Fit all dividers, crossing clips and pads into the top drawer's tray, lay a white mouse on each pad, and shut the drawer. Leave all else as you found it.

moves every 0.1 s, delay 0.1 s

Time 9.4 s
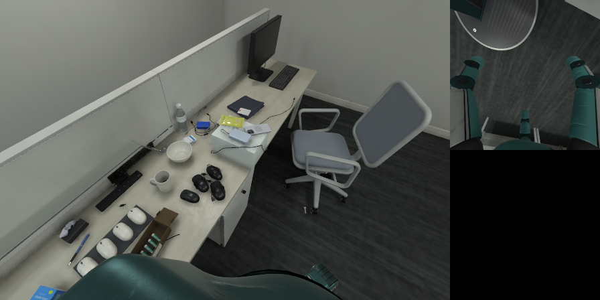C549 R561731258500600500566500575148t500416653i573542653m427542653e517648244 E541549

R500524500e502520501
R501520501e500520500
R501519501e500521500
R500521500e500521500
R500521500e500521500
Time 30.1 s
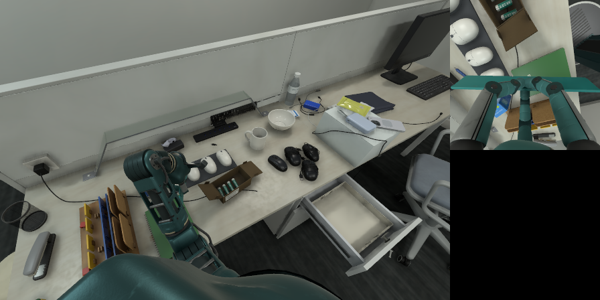C549 R468645334502600505459505409001t500492651i506503651m490506652e485638277 E541549

R566496494505508503500
R565496490505511502500
R564497487506514502500
R563498484506517501500
R563501481505521500500
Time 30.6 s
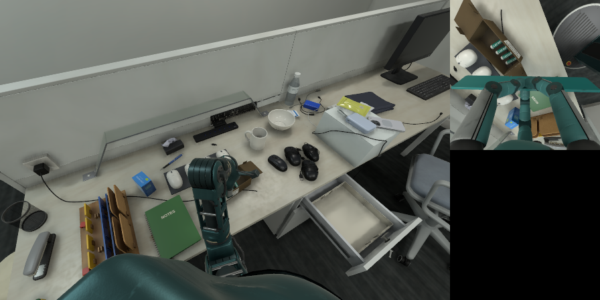C549 R503643329498599515441511420001t500492651i506503651m490506652e502643270 E541549

R562504479504523500500
R561509477503523500500
R560513477502523499500
R558519478501522499500
R556525480499519499500
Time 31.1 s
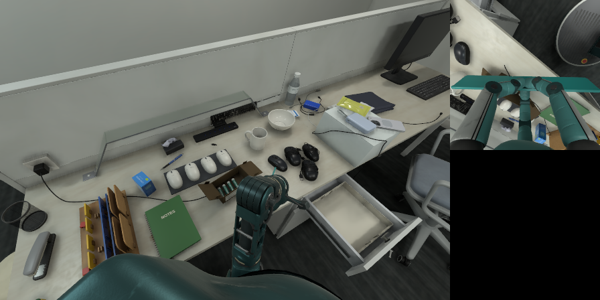C549 R534647319504598521416515448001t500492651i506503651m490506652e510647260 E541549

R554532482496515500500
R551537485495511501500
R548543488495508502500
R546547490496506503500
R544550490497506504500
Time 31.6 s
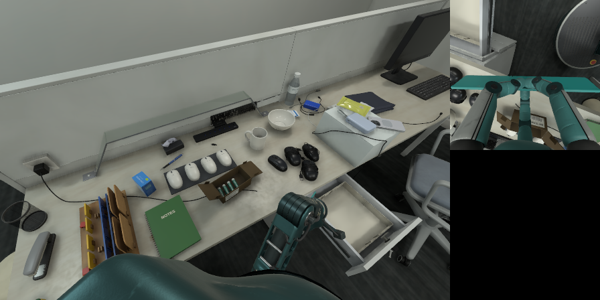C549 R562664310506599514405510470001t500492651i506503651m490506652e514648251 E541549

R543550489497507504500
R542548486498510504500
R540545484499511503500
R531535485499510502500
R521523489499508501500
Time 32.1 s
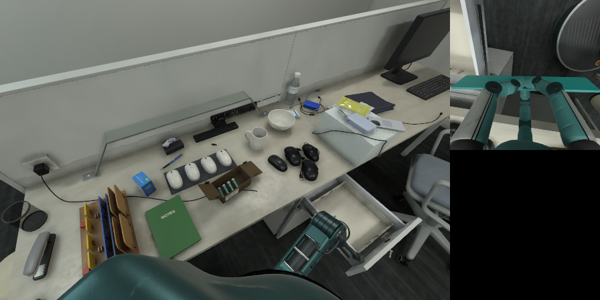C549 R587692301498600509401499487001t500492651i506503651m490506652e522647252 E541549

R510512494
R503504499
hold
hold
R500500500 B500500498
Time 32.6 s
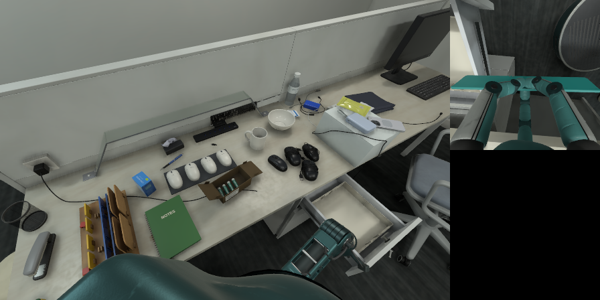C549 R591696299498600508400499492001t500492651i506503651m490506652e523647252 E541549

B500500488
B500500472
R500500499 B500500458
R501500499 B500500454
B499500462
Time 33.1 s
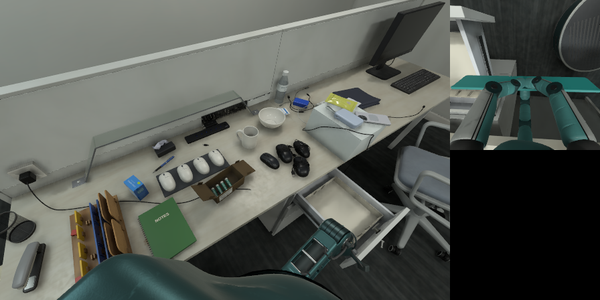C549 R591696299498600508400499492001t500492651i506503651m490506652e523647252 E541549

B499500480
B504500495
R499499501 B514500503
B525500507
B536501512
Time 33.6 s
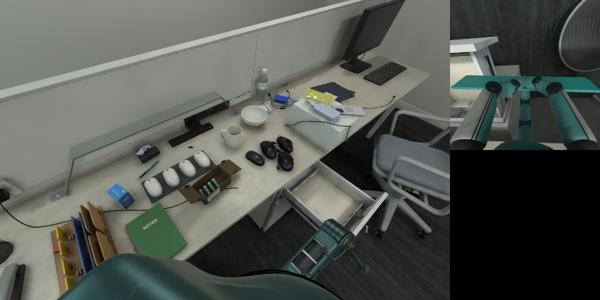C549 R591696300499600509400499492001t500492651i506503651m490506652e524647253 E541549

B546501514
B554501513
B560502513
B564502513
B566502511
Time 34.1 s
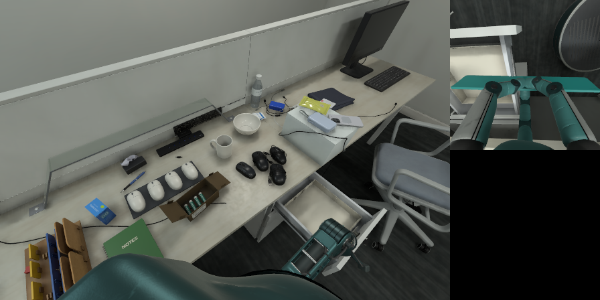C549 R591696299498600508400499492001t500492651i506503651m490506652e523647252 E541549

B566502510
B565502509
B560502507
B553502505
B545502503
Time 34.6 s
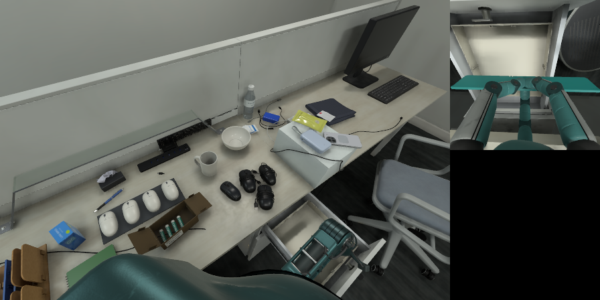C549 R590696299498600508400499492001t500492651i506503651m490506652e522647252 E541549

B535502501
B525502499
B513502498
hold
hold
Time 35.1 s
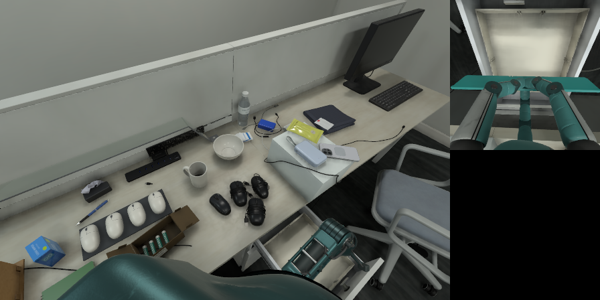C549 R590696299498600508400499492001t500492651i506503651m490506652e522647251 E541549

hold
hold
hold
hold
hold
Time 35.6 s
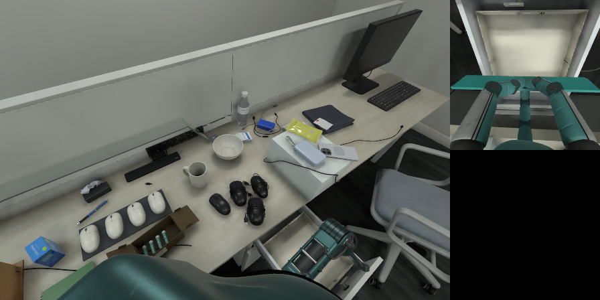C549 R591696299498600508400499492001t500492651i506503651m490506652e523647252 E541549

hold
R499510501 B500500500
R498522503501500499500
R494533502
R490537500502500499500
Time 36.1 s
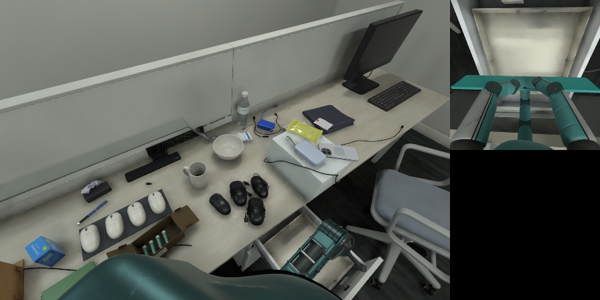C549 R590701300499600509400499492001t500492651i506503651m490506652e522647252 E541549

R491534498500500500500
R495527498
R498518500499500501500
R499512500
R500505500
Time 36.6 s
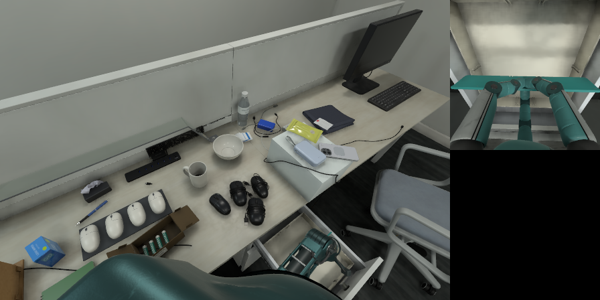C549 R587717299498600508400499492001t500493651i506503651m490506652e521647251 E541549

hold
hold
hold
R501499500499500502500
R502499500499499504500
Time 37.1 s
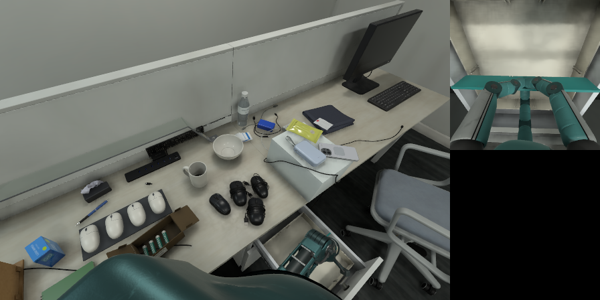C549 R587718299498600508400499492001t500493651i506503651m490506652e521647251 E541549

R502502500499499504500
R500505500
R501505500
R501505500
R500504501
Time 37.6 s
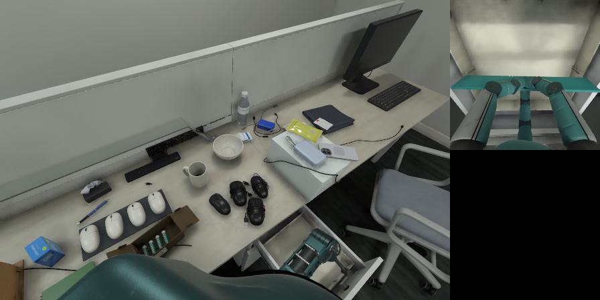C549 R587720299493600507401494491001t500493651i506503651m490506652e524646253 E541549

hold
R500501500
R501501499
R501503499
R501504500
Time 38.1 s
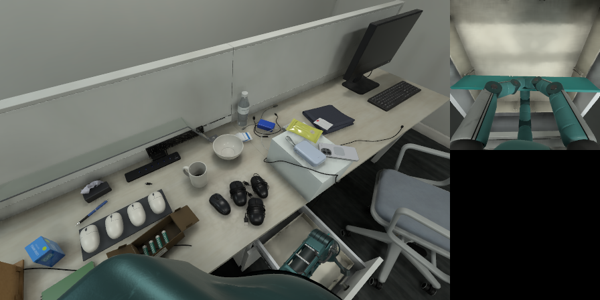C549 R588721299493600507401494491001t500493651i506503651m490506652e524646253 E541549

R500504501501500499500
R499504500501500498500
R499503500501501498500
hold
R500501500501500499500
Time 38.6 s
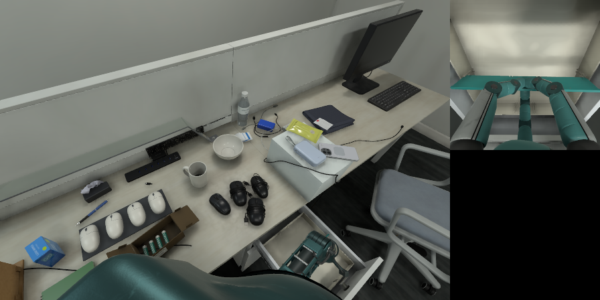C549 R588723299495600508400496492001t500493651i506503651m490506652e524646253 E541549

R501501499501499499500
R501501499
R500501500500500499500
R499502501
R499503500501500499500
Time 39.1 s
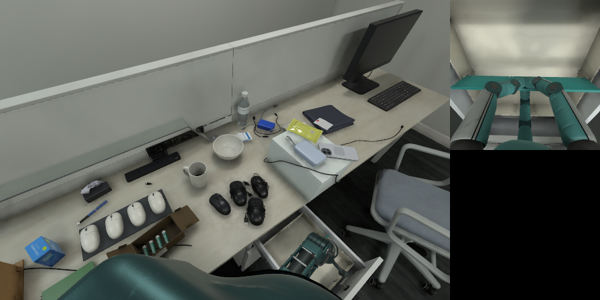C549 R588724299497600509400497492001t500493651i506503651m490506652e523647252 E541549

R500502500501500499500
hold
hold
R500503500
R500508500
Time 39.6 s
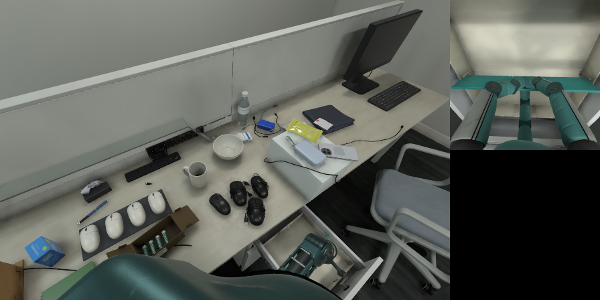C549 R587725299498599510400499492001t500493651i506503651m490506652e522647252 E541549

R500511500
R500512500
R500510500
R499507499
hold
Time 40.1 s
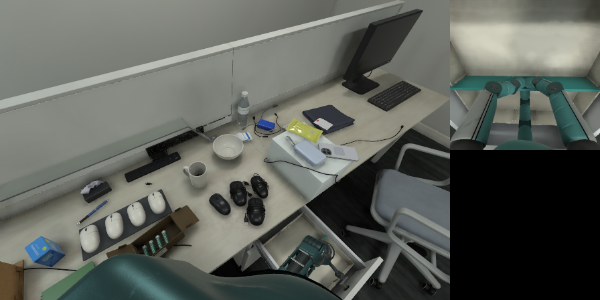C549 R587730299498599510400499492001t500493651i506503651m490506652e524646253 E541549

R499501500
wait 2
Rt500508496
Rt500504497i494496495m510494494
Rt500496500i503501499m501499498
Rt500490501i509505501m495503500
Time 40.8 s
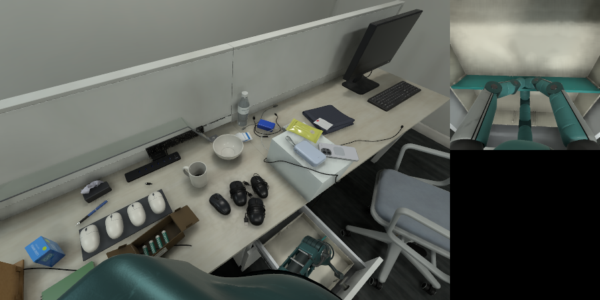C549 R587730299498599510400499492001t500492651i506504651m490506652e524646254 E541549

Ri509505502m495503500
Rt500493502i509505503m495503501
R501499500i504502501m498501500
R501494500
R501487500
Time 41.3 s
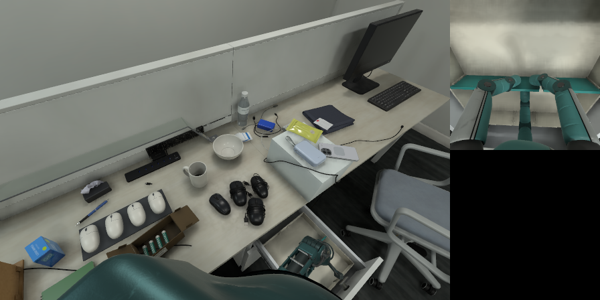C549 R587731299498599510400499492019t500482653i516509653m484509652e524646253 E541549

R500476500
R500465501
R499454506501503497500
R496448511502506493500
R493444520505510488500
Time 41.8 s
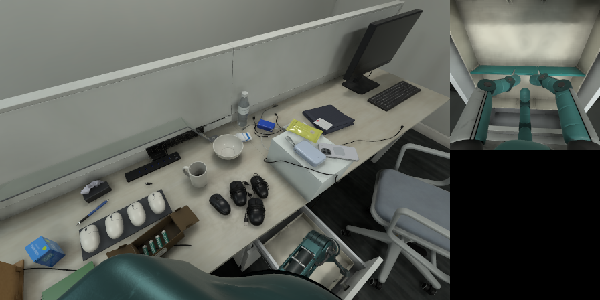C549 R587715300500599511400501493020t500482653i516509652m485509652e520647250 E541549

R491442528509515484500
R490441530513516483500
R488440528516516484500
R485440525518515487500
R481441523519515490500
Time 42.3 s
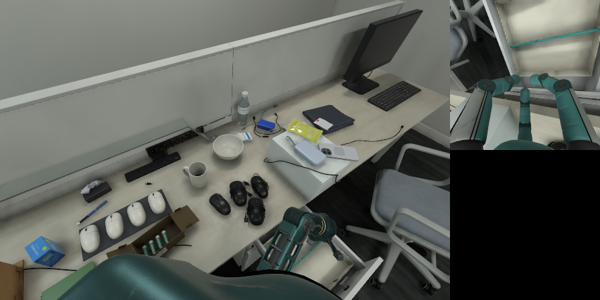C549 R582680315534590527407528525020t500482653i516509652m485509652e512648249 E541549

R476443523521515495500
R470448526522514501500
R465459533522513509500
R462471541522512515500
R463484550521510519500
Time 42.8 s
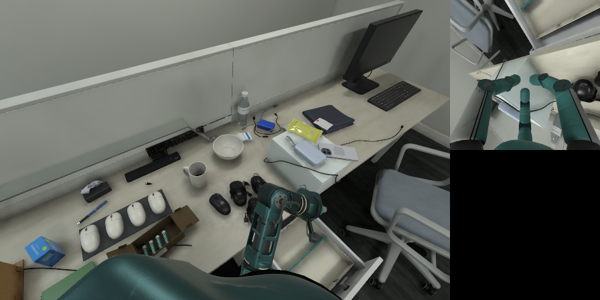C549 R567653330543576549418510557020t500482653i516509652m485509652e512646260 E541549

R466494556519509521500
R469499560517509522500
R470501560516510522500
R469502559516513522500
R467502557515515523500
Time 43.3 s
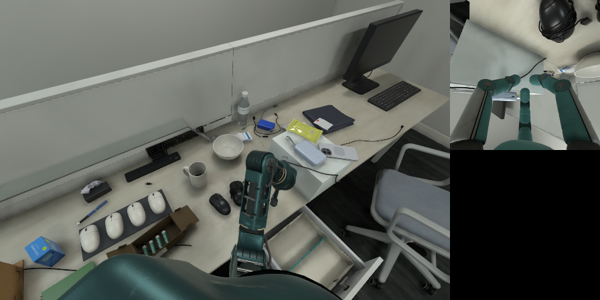C549 R548651360527569567436461566020t500482653i516509652m485509652e513638280 E541549

R464501553513517523500
R462500547512518524500
R459500539510520524500
R457499532507521524500
R454498524505522524500
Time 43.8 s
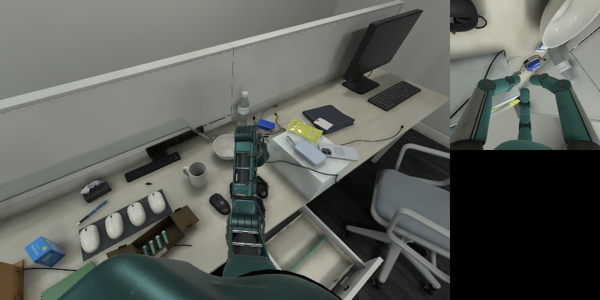C549 R528651385523564573485428568020t500482653i516509652m485509652e509627296 E541549

R451498516504523523500
R448499507502523523500
R447499500500523523500
R447500491499523523500
R448501483498524523500
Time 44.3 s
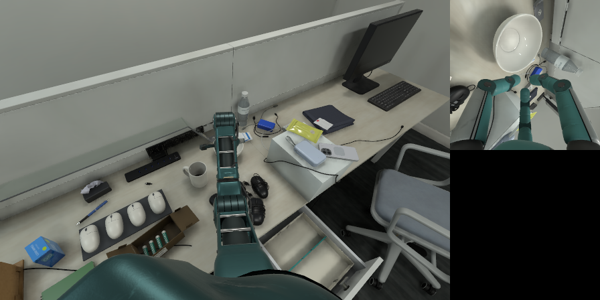C549 R501651390525572565544432558020t500482653i516509652m485509652e499622302 E541549

R453502475496524524500
R459502472494523524500
R466501473489521523500
R473498477485519522500
R478491484481517521500
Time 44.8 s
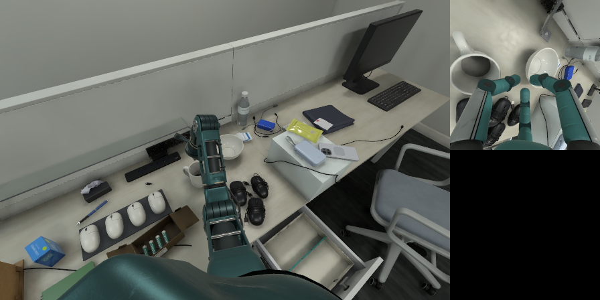C549 R479652377517586548584462538020t500482653i516509652m485509652e495624299 E541549

R482486490477514520500
R487484494479510516500
R491485496485506511500
R496491497492503506500
hold
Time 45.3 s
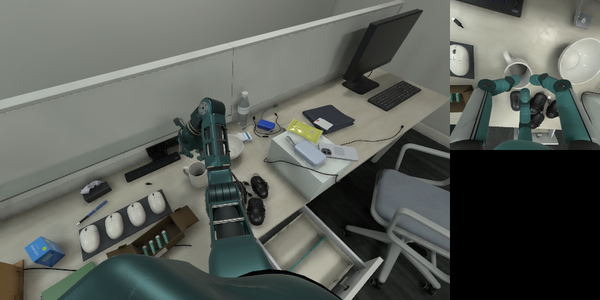C549 R469646370496599513597501523020t500482653i516509652m485509652e497615307 E541549

hold
R500500500
hold
B500500504
B500500511
B500500520
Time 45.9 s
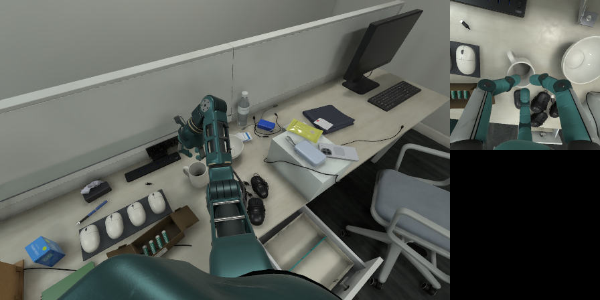C549 R469645370494599511597503522020t500482653i516509652m485509652e497614308 E541549

B500500527
R499500500 B500500535
B500500542
R499499500 B500500549
R499499500 B500500555
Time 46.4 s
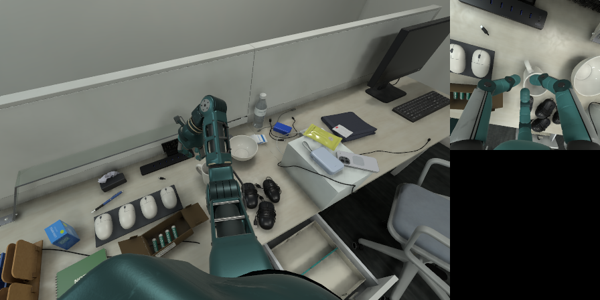C549 R469645370494599511597503522020t500482653i516509652m485509652e498614308 E541549

R499500500500499500500 B500500561
B500500567
B500500571
B500500574
B500500578
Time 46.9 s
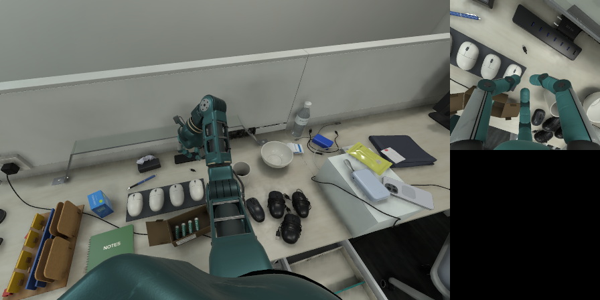C549 R468645370494599511597503523020t500482653i516509652m485509652e497614308 E541549

R499500499 B500500581
B500500582
B500500584
B500500584
B500500583
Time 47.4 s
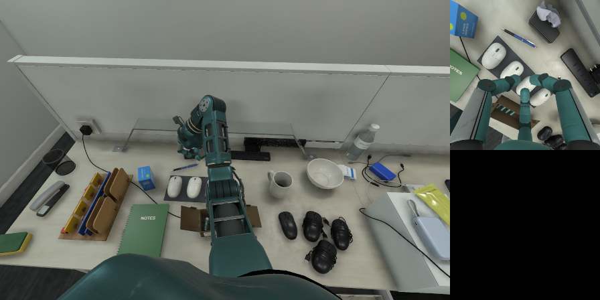C549 R468645370494599511597503523020t500482653i516509652m485509652e497614308 E541549

B500500582
B499500580
B499500577
B500500574
R501499500 B500500569
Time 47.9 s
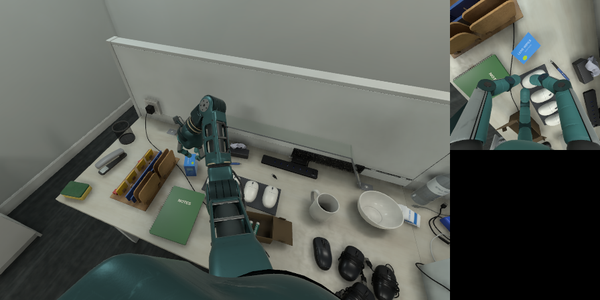C549 R468645370494599511597503523020t500482653i516509652m485509652e497614308 E541549

B500500564
B500500558
B500500552
B500500546
B500500539
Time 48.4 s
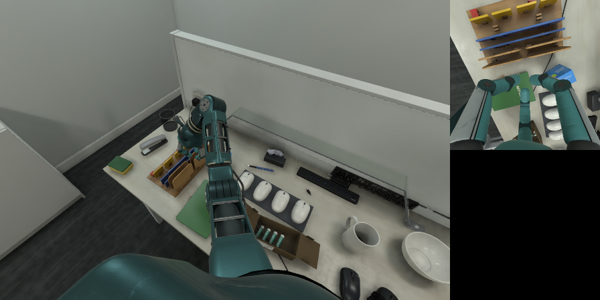C549 R468645370494599511597503523020t500482653i516509652m485509652e497614308 E541549

R501500500 B500500531
B500500524
B500500516
R502500500 B500500508
hold
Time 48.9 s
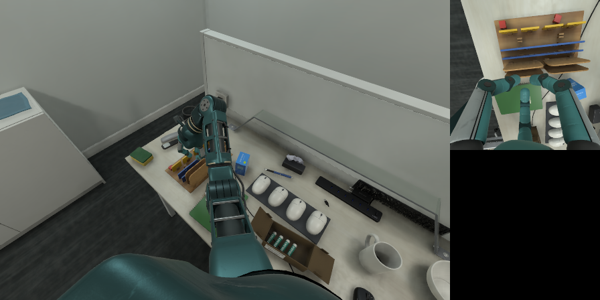C549 R469645370494599511597503523020t500482653i516509652m485509652e498614308 E541549

hold
hold
R500502501499499499500
R501505501498498499500
R501509501496497498500
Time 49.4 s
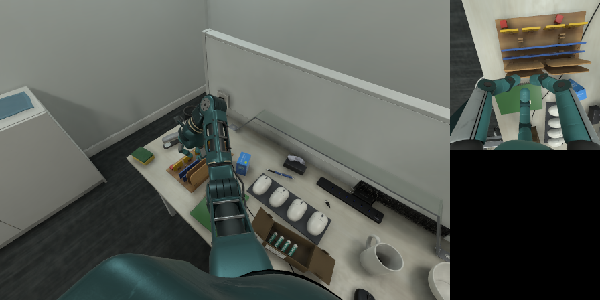C549 R469645371495599510597503524020t500482653i516509652m485509652e498614308 E541549

R500512501495496497500
R499511501496496497500
R500508500497497498500
R501504500
R500501500
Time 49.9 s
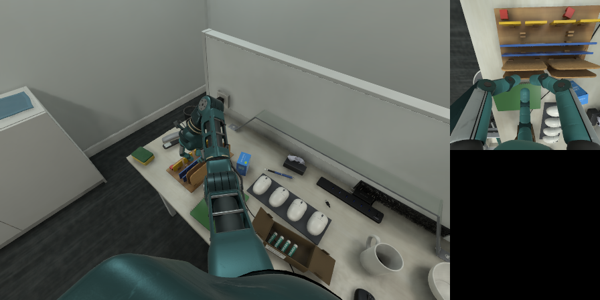C549 R469651370498600502595501530020t500482653i516509652m485509652e497609311 E541549

hold
hold
R502508497499499499500
R504517495
R505522495499498499500
R505523495499498499500
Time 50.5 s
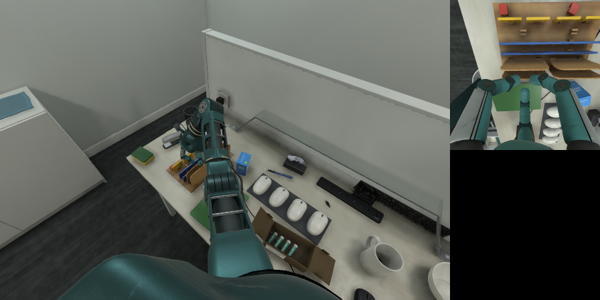C549 R470654369499600501595500531020t500482653i516509652m485509652e497611310 E541549

R503520497
R501515499
R500510500
R500507500
R500504500
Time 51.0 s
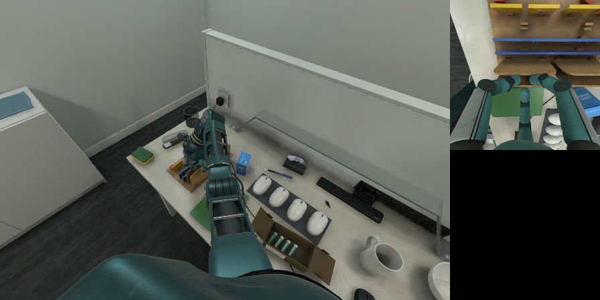C549 R471664368500600500595500532020t500482653i516509652m485509652e497613309 E541549

hold
hold
R500500500t500504499i498499500m502499500
Rt500506499i496498500m504498500
hold
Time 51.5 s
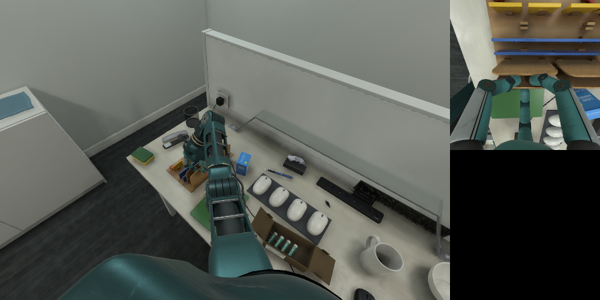C549 R471665368500600501595500532017t500484653i515509652m485508652e497613308 E541549

Rt500504500i496498500m504498500
Rt500504500i496498500m504498500
Rt500504500i496498500m504498500
Rt500505500i496498500m499500500
Rt500505500i498499500
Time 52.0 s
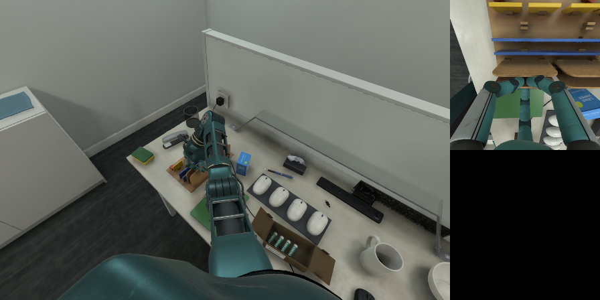C549 R471665368500600501595500532006t500490653i510506653m489506653e497613309 E541549

Rt500506500i500500499
Rt500503498i495497497m508495497
Rt500506495i490494494m513492493
Rt500509493i486492491m517490490
Ri487493492m515491491
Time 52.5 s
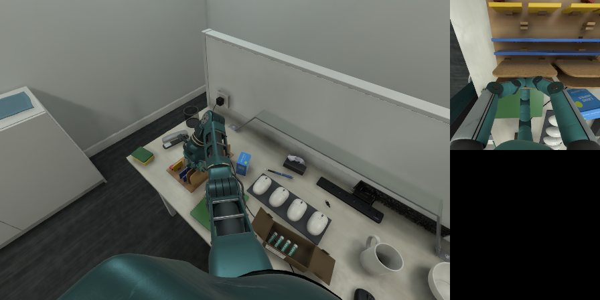C549 R471665368500600501595500532002t500493652i507504651m489506653e497613308 E541549

R500497500
R500493500
R500488500
R500484499
R500477500502503502500
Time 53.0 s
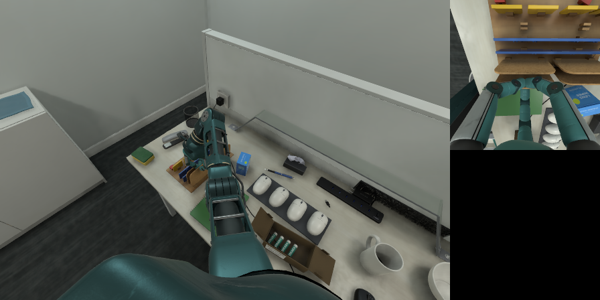C549 R471661368500600501595500532001t500493652i506504651m489506652e497613309 E541549

R500472500504505504500
R501466499507507505500
R501461498509509506500
R501465498508508506500
R501474499506506505500
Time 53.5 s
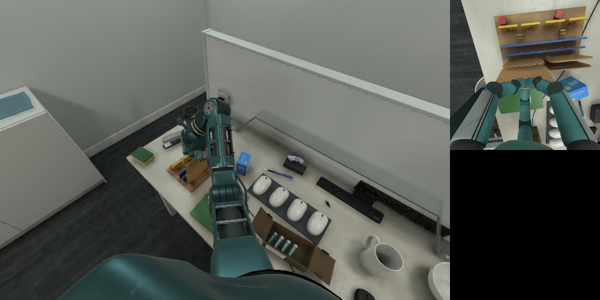C549 R471644368492599513598505521001t500493651i506504651m489506652e499617306 E541549

R501487500503503503500
R500496500
hold
hold
R500496500501502501500
